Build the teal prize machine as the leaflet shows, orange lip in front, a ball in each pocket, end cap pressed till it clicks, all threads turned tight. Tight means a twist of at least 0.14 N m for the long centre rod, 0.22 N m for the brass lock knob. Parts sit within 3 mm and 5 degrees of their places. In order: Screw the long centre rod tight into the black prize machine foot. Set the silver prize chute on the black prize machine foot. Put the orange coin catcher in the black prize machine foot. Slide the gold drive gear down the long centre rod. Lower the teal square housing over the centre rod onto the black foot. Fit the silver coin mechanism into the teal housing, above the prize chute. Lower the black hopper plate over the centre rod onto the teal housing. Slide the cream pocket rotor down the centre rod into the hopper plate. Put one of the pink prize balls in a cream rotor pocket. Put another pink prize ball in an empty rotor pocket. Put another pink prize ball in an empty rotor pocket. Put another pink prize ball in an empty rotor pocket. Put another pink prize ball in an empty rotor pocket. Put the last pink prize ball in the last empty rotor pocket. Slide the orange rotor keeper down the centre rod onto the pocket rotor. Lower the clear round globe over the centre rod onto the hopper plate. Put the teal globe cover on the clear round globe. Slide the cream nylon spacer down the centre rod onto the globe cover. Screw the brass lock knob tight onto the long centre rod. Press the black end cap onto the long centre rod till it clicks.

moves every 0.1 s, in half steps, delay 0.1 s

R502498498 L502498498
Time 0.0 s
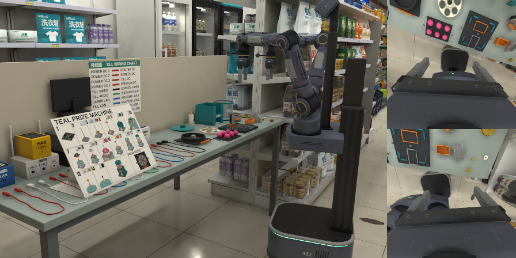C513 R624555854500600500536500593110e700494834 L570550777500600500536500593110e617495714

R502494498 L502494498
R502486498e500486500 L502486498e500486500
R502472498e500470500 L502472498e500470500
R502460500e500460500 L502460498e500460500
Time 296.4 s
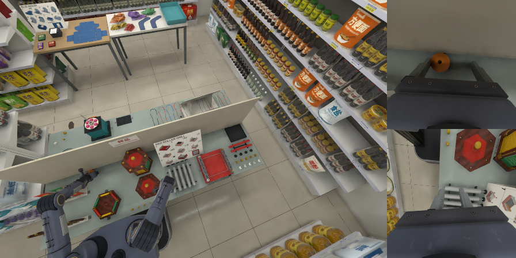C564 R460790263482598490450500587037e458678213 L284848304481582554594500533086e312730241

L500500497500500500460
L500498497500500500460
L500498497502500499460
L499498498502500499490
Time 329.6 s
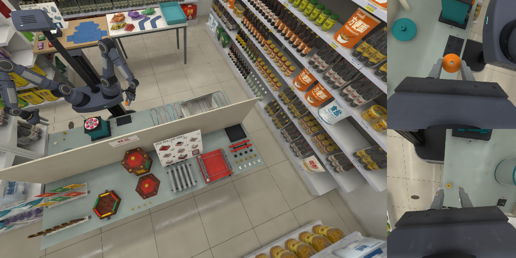C564 R191790397518598510551500414037e192678447 L349785448449582475457500590044e345679504

L425456439498550501500
L421456439500550500500
L420458445500550500500
L418456449498552501500
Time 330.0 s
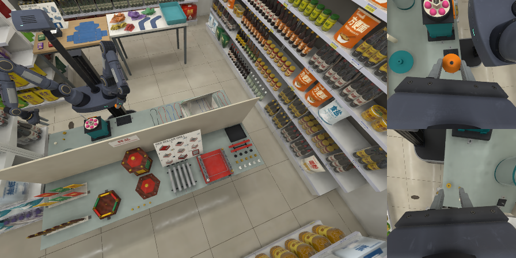C564 R191790397518598510551500414037e192678447 L332776435444583497494500600044e349681497

L418456453498550501500
L414456454498550501500
L412456458500550503500
L413458462501550502500
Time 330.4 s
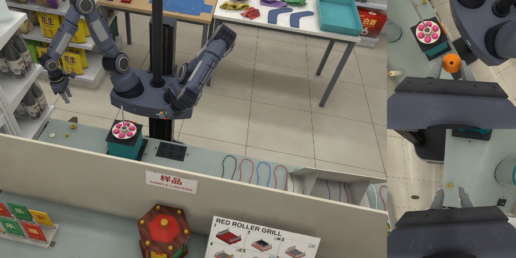C547 R365803570521598500501500400037e391692612 L485780533462582543575500566044e549697565

L404458515500552500500
L403456517499552502500
L405458517499550502500
L405460517500550500500
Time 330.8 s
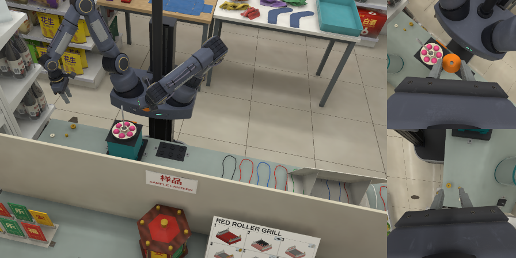C547 R365803570521598500501500400037e391692613 L464771536481582554594500533044e537702548

L406462516500550500500
L407464514499550502500
L417476514499544502500
L432492512500538500500
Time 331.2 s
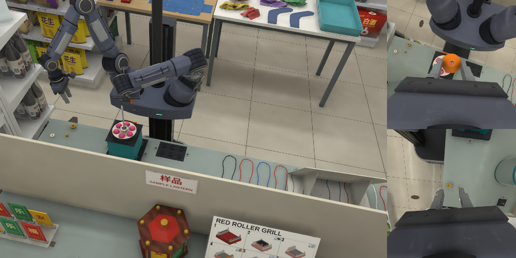C547 R365803570521598500501500400037e391692613 L444764538502582556600500496044e514709537

L464518508500526500500
L488540503499518502500
L502544501
L504538502
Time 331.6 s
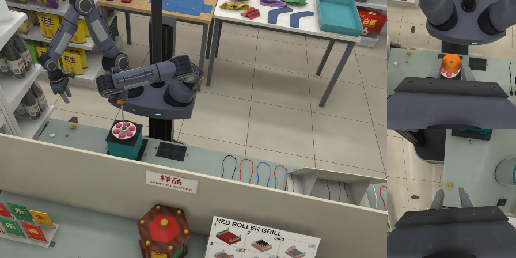C547 R365803570521598500501500400037e391692613 L439770539510582556598500482044e506714534

L504520502500500500500
hold
L502500501
hold
hold
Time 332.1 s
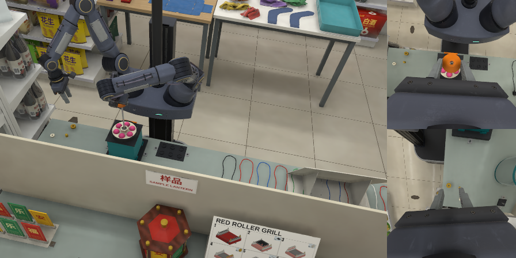C547 R365803570521598500501500400037e391692613 L439773539510582556598500482044e506715533

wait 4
L503498503
hold
L504498502
L504498502
hold
hold
L504502502
L504508500
L504514500
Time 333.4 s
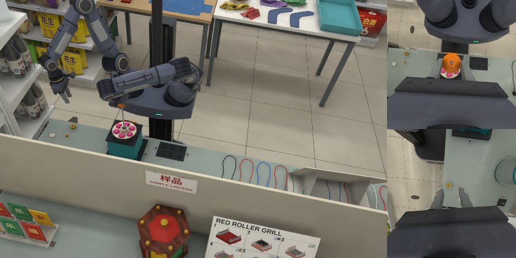C547 R365803570521598500501500400037e391692613 L439774539510582556598500482044e506715533

L502518501
L501518503
L503516503
hold
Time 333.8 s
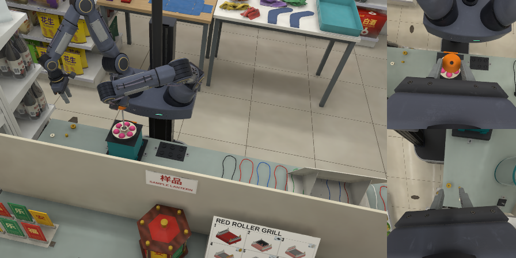C547 R365803570521598500501500400037e391692613 L439778539510582556598500482044e506716532

hold
L502498501
hold
L502502501
L503518503
